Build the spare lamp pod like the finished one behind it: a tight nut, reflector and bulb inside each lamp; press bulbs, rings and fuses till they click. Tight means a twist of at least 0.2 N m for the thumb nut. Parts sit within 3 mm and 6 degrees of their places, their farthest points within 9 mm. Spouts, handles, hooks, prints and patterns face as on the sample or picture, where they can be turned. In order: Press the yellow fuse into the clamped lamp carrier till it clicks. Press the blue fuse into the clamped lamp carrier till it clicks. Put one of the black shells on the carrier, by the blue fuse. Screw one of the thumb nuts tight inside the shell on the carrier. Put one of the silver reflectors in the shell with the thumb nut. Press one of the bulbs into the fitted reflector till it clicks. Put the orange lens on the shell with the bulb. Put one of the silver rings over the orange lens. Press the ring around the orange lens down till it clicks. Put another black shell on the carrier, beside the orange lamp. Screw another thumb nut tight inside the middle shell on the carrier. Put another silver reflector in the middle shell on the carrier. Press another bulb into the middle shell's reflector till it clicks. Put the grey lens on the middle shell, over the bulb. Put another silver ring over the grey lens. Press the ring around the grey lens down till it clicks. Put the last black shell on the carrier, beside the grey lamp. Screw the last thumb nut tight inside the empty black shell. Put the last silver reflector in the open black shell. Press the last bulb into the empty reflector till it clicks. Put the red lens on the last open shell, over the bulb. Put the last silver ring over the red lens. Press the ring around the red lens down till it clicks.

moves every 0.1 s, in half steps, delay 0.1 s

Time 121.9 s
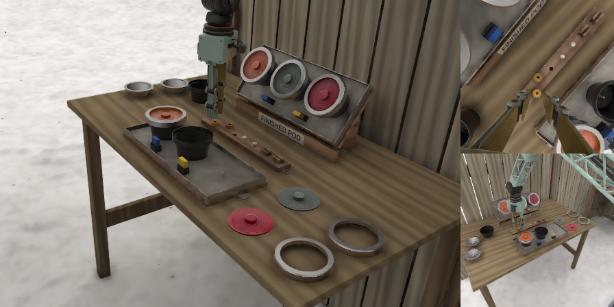C528 R493652615499600499464499407036e430483564

hold
hold
hold
hold
R498500499
hold
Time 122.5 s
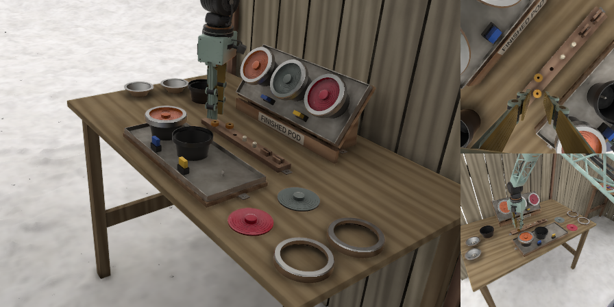C528 R493652615500600500464500407036e430482564

hold
hold
R500518500
R500536500
R500540500
R502526501
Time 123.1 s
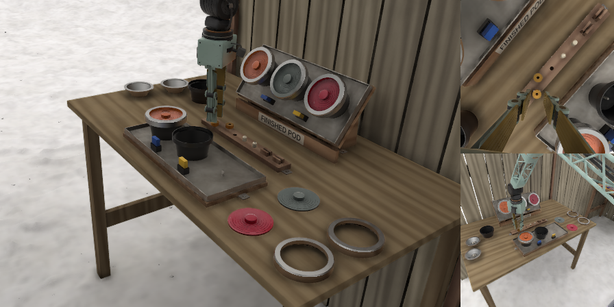C528 R493657615499600499464499407036e431487565

R500512500
hold
hold
R500498500501500498481
hold
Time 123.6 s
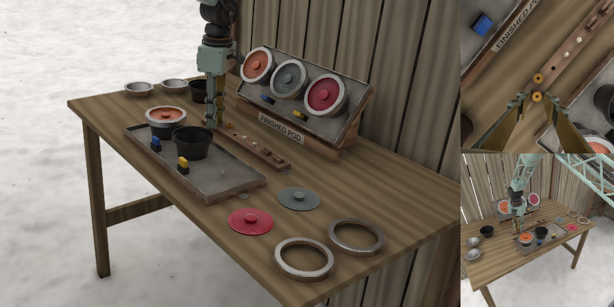C528 R493659615500600500464500407036e431487565

hold
hold
hold
hold
hold
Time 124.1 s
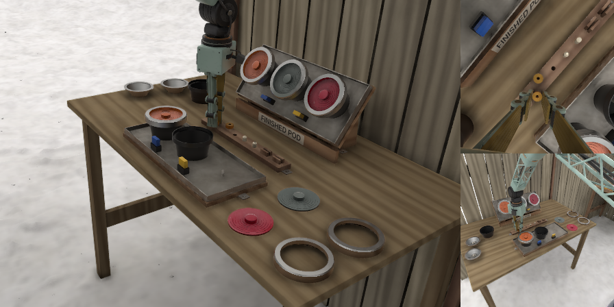C528 R493659615500600500464500407025e431487565

hold
R500476496500496500500
R497450486500492500500
R488434462499482502500
R482440437499472502500
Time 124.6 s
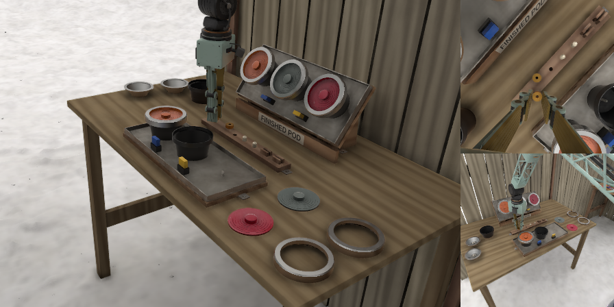C528 R492650611501600500471501404025e429478562

R477452418499466502500
R473460409498464503500
R473470406498464503500
R472476403495464504500
R470480402495464504500
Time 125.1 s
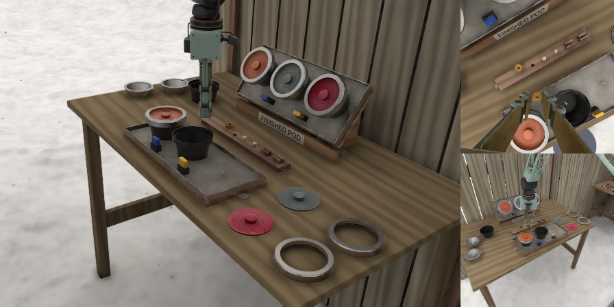C528 R485640587501600502505501400025e427460547

R474484405496466502500
R477494411496468502500
R478504424496472502500
R486518454496484502500
R494524480
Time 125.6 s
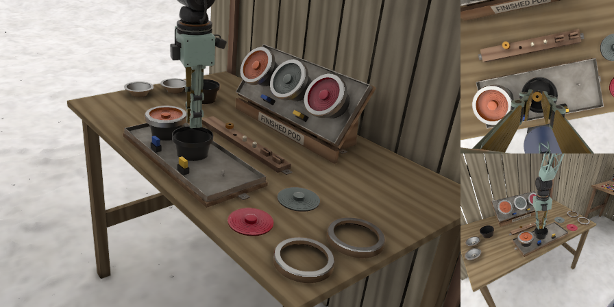C528 R479640566501600502531501405025e428452536

R498520496
hold
hold
hold
R500520500
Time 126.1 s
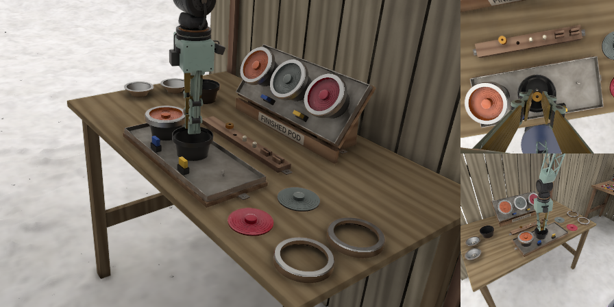C528 R478642565500600500531500405025e429454537

R500538500
R500552500
R500550500
R500538500
R500524500
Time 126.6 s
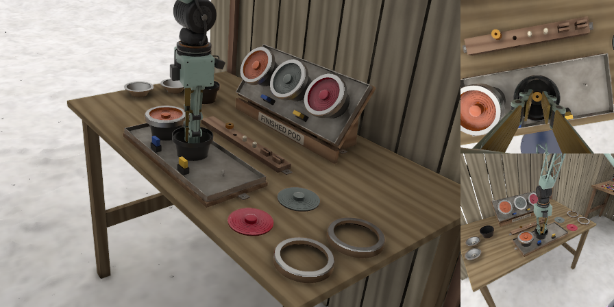C528 R478654565500600500531500405025e434463540

R500514500
R500514500
R500514500
R500510500
hold
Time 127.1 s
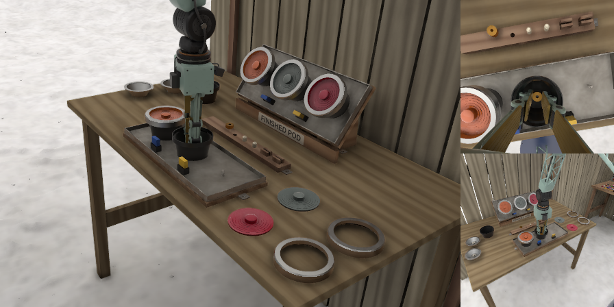C528 R479657565500600500531500405025e435466540

R501504498
hold
R501504498500500500490
R501504498500506500500
R501504498500534500500
R501504498500566500500
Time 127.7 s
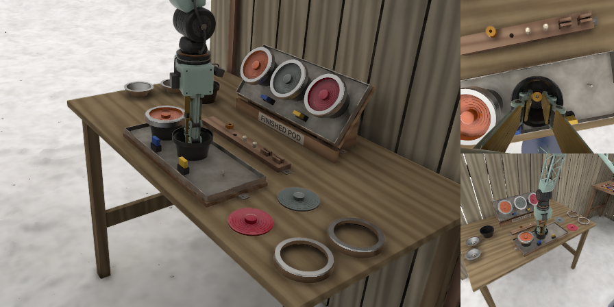C528 R479657565500600500520500402025e436466540

R501504498500580500500
R501504498500582500500
R501504498500582500500
R501504498500582500500
R501504498500582500500
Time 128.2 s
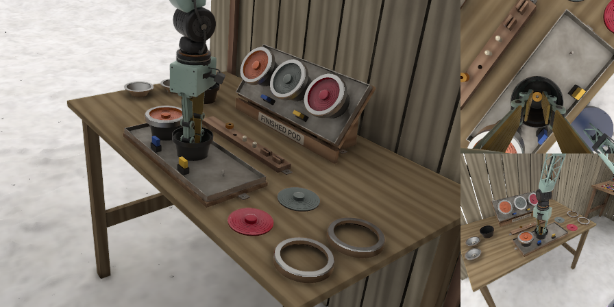C528 R479658565500600500446500416025e436466540

R501504498500582500500
R501504498500582500500
R499502497500582500500
R499502497500582500500
R499502497500582500500
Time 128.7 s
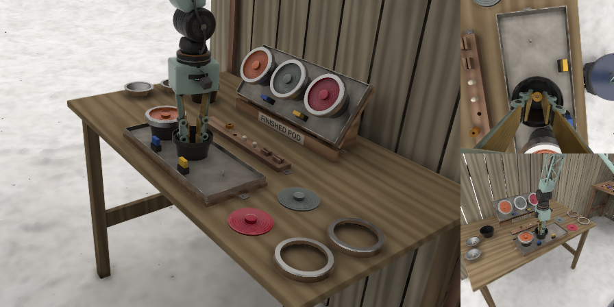C528 R479658565500600500402500478025e436466540

R499502497500582500500
R499502497500582500500
R499502497500582500500
R499502497499582502500
R499502497499582502500
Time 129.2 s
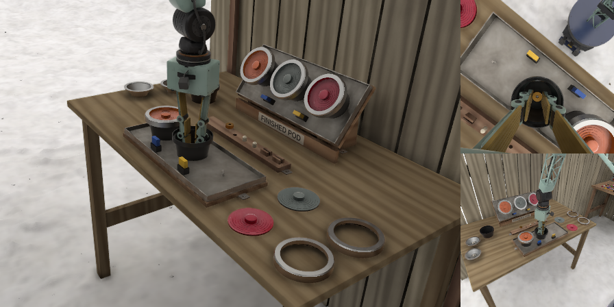C528 R479658565500600500415500553025e436466540

R499502497500582500500
R499502497500582500500
R499502497499582502500
R499502497499582502500
R499502497500582500500
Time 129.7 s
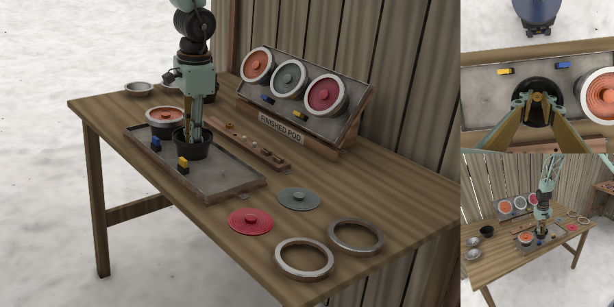C528 R479658565500600500478500598025e436466540

R498502499500580500500
R498502499500582500500
R498502499500582500500
R498502499500582500500
R498502499500582500500
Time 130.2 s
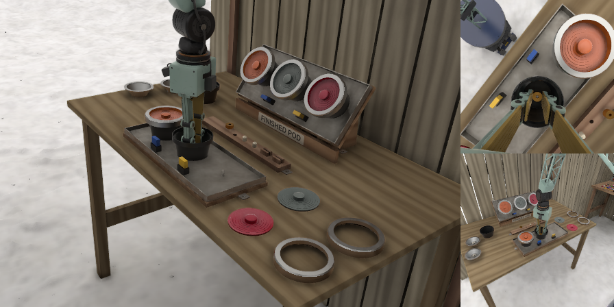C528 R479658565500600500553500585025e435466540

R498502499500582500500
R498502499502582501500
R498502499502582501500
R498502499500582500500
R500502500498582499500
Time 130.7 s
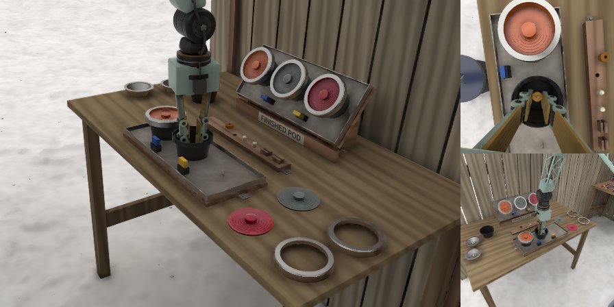C528 R479658565500600500597500523025e435466540

R500502500500580500500
R500502500502580501500
R500502500500582500500
R500502500500582500500
R500502500500582500500
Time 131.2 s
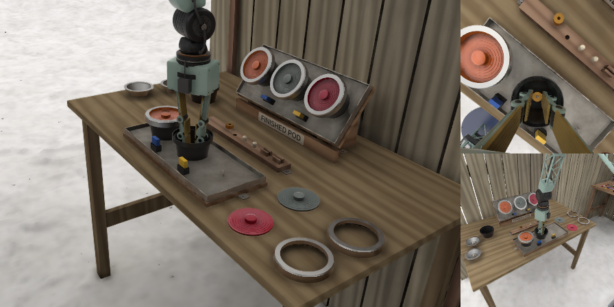C528 R479658565500600500585500448025e436466540

R501502498500564500510
R500502500500530500507
hold
R500500500
hold
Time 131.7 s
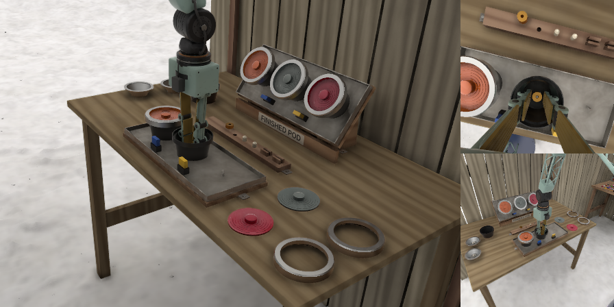C528 R479658565500600500567500426032e436466540

hold
hold
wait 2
R500500500500466500500
R500500500500430500500
R500500500500418500500
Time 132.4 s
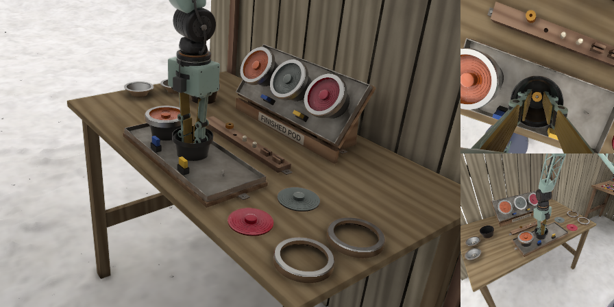C528 R479658565500600500584500446032e436466540

R500500500500420500500
R500500500500420500500
R500500500500420500500
R500500500500420500500
R500500500500418500500
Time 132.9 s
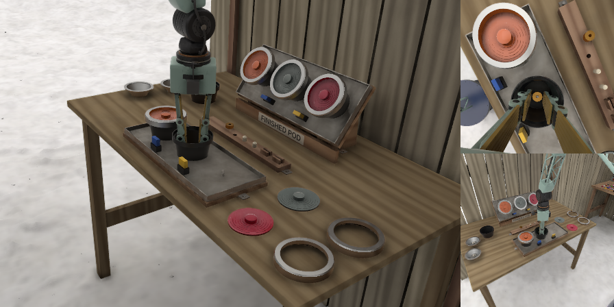C528 R479658565500600500598500521032e436466540

R500500500500418500500
R500500500500420500500
R500500500500420500500
R500500500500420500500
R500500500500420500500
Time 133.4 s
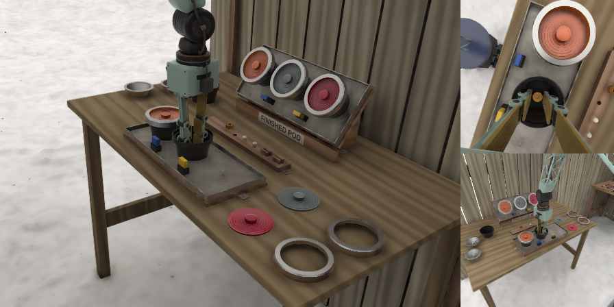C528 R479658565500600500555500584032e436466540

R500500500499420502500
R500500500499420502500
R500500500500420500500
R500500500500418500500
R500500500500418500500
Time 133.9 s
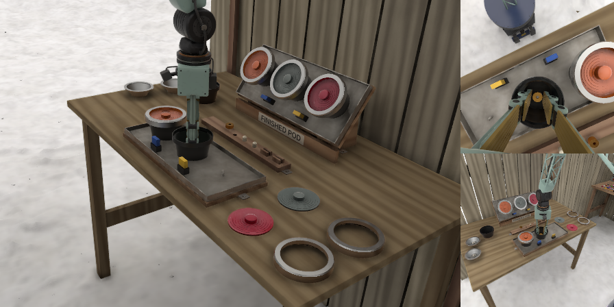C528 R479658565500600500480500598032e436466540

R500502500500420500500
R500500500500420500500
R500500500500420500500
R500500500500420500500
R500500500500420500500
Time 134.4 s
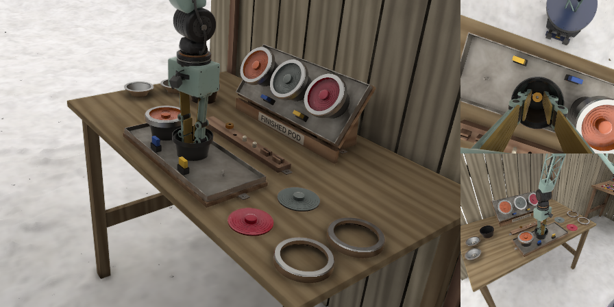C528 R479658565500600500417500555032e436466540

R500500500500420500500
R500500500500418500500
R500500500500418500500
R500500500500420500500
R500500500500420500500
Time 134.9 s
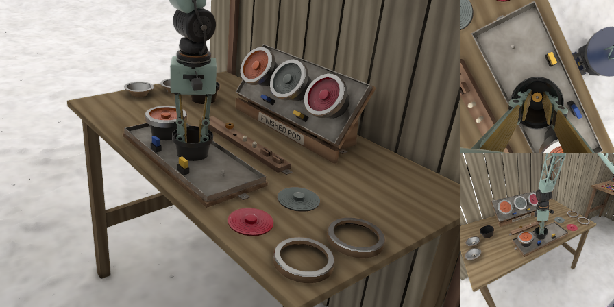C528 R479658565500600500402500481032e436466540

R500500500500420500500
R500500500500420500500
R500500500500420500500
R500500500500418500500
R500500500500418500500
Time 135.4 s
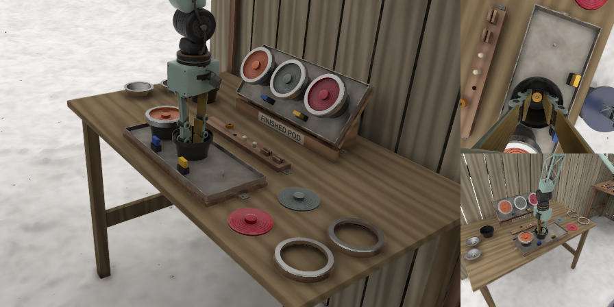C528 R479658565500600500444500417032e436466540

R500500500500420500500
R500500500500420500500
R500500500500420500500
R500500500500420500500
R500500500500438500500
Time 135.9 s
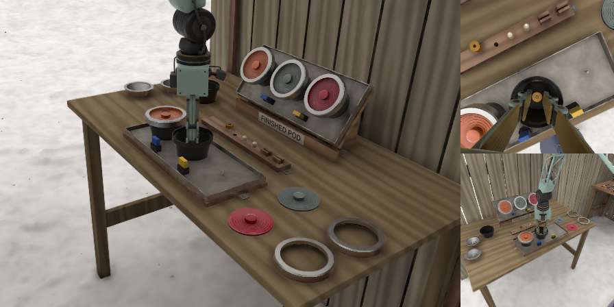C528 R479658565500600500518500402032e436466541

R500500500500470500500
hold
hold
R500500500500502500489
hold
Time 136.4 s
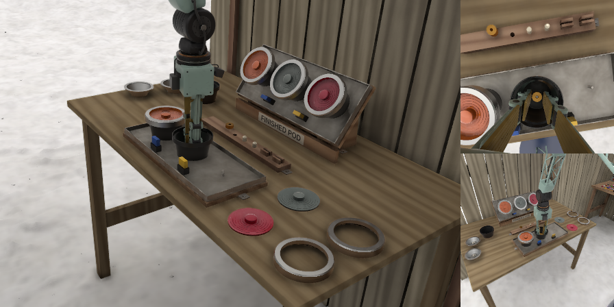C528 R479658565500600500531500405032e436466541

hold
hold
hold
hold
hold
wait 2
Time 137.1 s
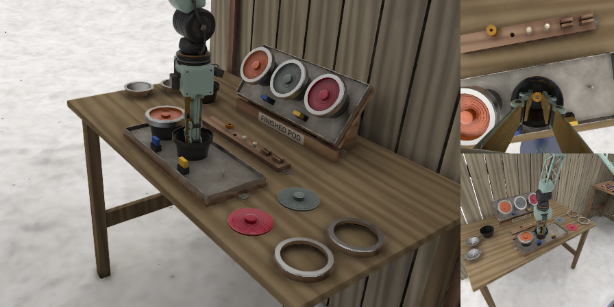C528 R479658565500600500531500405025e436466541

R501500498500500500494
hold
hold
R501500498500534500500
R501500498500570500500
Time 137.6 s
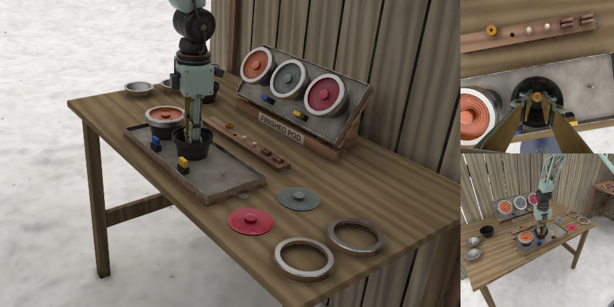C528 R479658565500600500521500402025e436466541

R501500498500582500500
R501500498500582500500
R501500498500582500500
R501500498500582500500
R499500497500582500500
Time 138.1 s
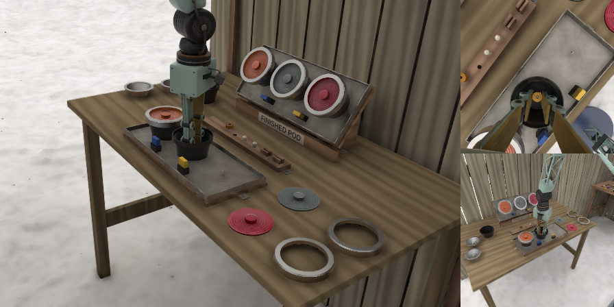C528 R479658565500600500446500416025e436466540

R499500497500582500500
R499500497500582500500
R499500497500582500500
R499500497498582499500
R499500497498582499500
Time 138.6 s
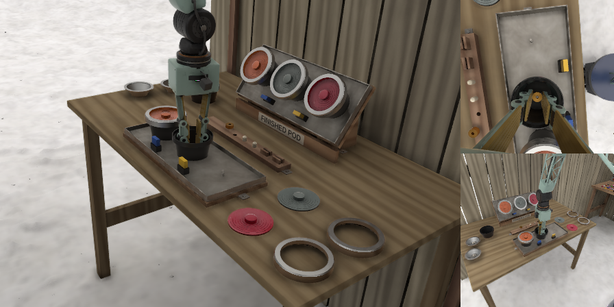C528 R479658565500600500402500478025e436466541

R499500497500582500500
R499500497502582501500
R499500497500582500500
R501500498497582501500
R501500498499582502500
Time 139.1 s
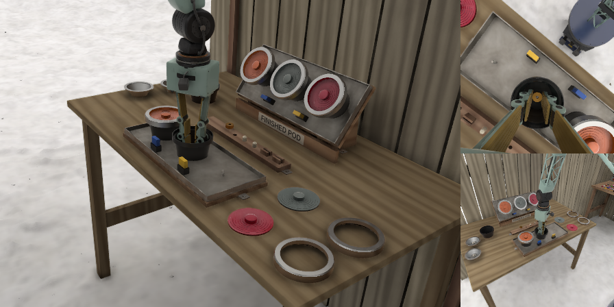C528 R479658565500600500415501553025e436466541

R499500497500582500500
R499500497500582500500
R499500497500582500500
R499500497500582500500
R499500497500582500500
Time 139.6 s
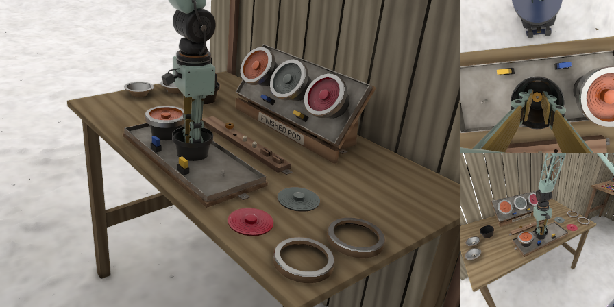C528 R479658565500600500477500597025e436466541

R499500497500582500500
R499500497500582500500
R499500497500582500500
R499500497500582500500
R499500497500582500500
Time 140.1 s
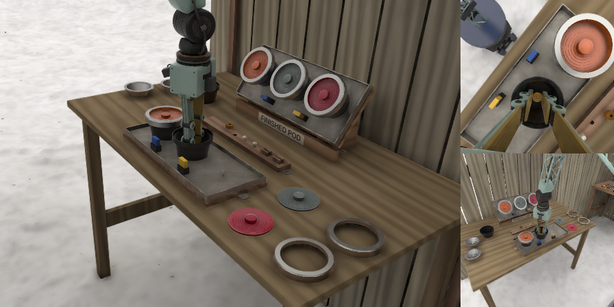C528 R479658565500600500552500585025e436466541

R499500497500582500500
R499500497500582500500
R499500497500582500500
R499500497500582500500
R499500497500582500500
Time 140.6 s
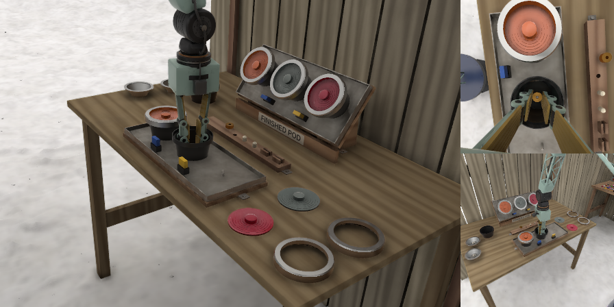C528 R479658565500600500597500524025e436467541

R499500497500582500500
R499500497500582500500
R499500497500582500500
R499500497500582500500
R499500497500582500500
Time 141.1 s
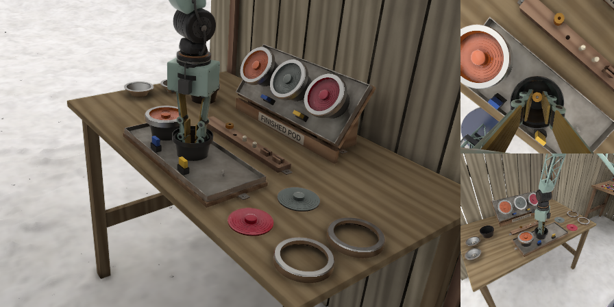C528 R479658565500600500586500448025e436467540

R499500497500564500510
R499500497500530500507
hold
hold
R502500501500500500500
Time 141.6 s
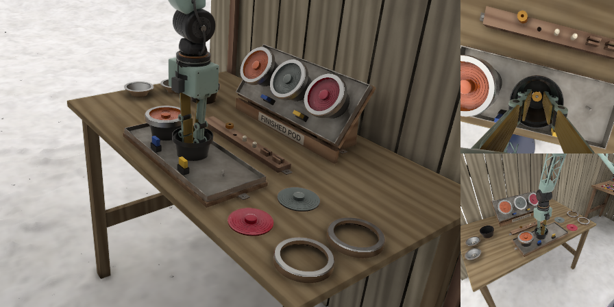C528 R479658565500600500567500426032e436466540

hold
hold
hold
R498500499500466500500
R498500499500432500500
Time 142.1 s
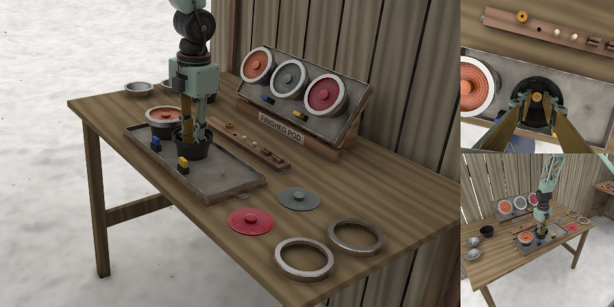C528 R479658565500600500574500433032e436467540

R500500500500422500500
R502500501500422500500
R500500500500420500500
R500500500500420500500
R500500500500420500500
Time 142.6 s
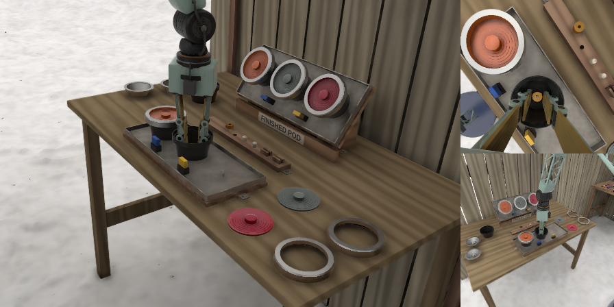C528 R479658565500600500600500504032e436467540

R500500500500422500500
R500500500500422500500
R500500500500420500500
R500500500500420500500
R500500500500422500500
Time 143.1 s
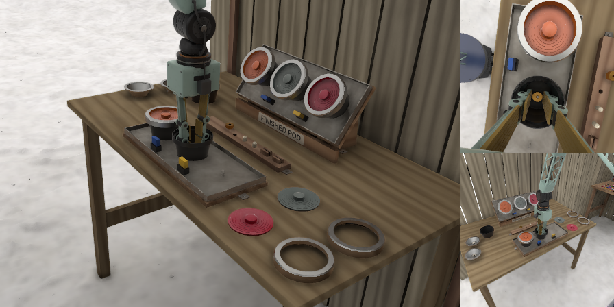C528 R479658565500600500569500572032e436467540

R500500500500422500500
R500500500500420500500
R500500500500420500500
R500500500500422500500
R500500500500422500500
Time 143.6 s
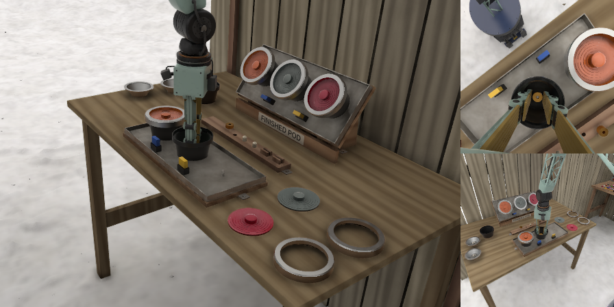C528 R479658565500600500500500600032e436467540

R500500500500420500500
R500500500500422500500
R500500500500422500500
R500500500500420500500
R500500500500420500500
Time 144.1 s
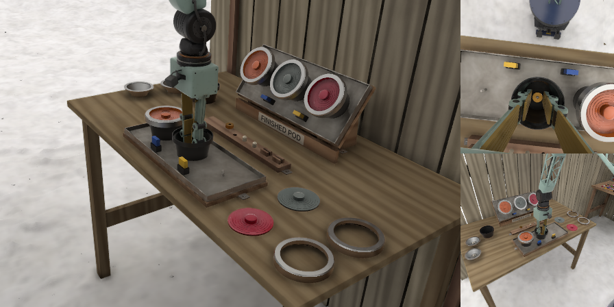C528 R479658565500600500431500572032e436467540

R500500500500422500500
R500500500500422500500
R500500500500422500500
R500500500500420500500
R500500500500420500500
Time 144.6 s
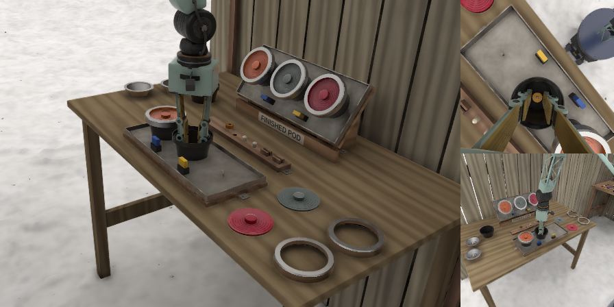C528 R479658565500600500400500504032e436467540

R500500500500422500500
R500500500500422500500
R500500500500420500500
R500500500500420500500
R500500500500422500500
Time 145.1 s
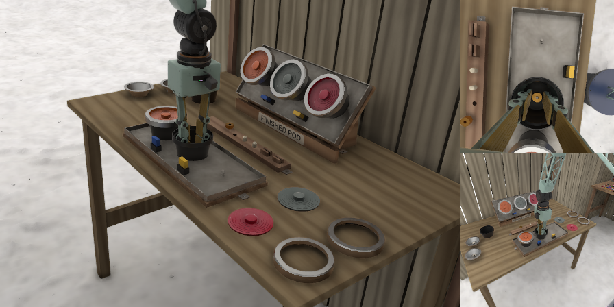C528 R479658565500600500425500433032e436467540

R498500499500422500500
R498500499500422500500
R500500500500422500500
R502500501500420500500
R500500500500420500500
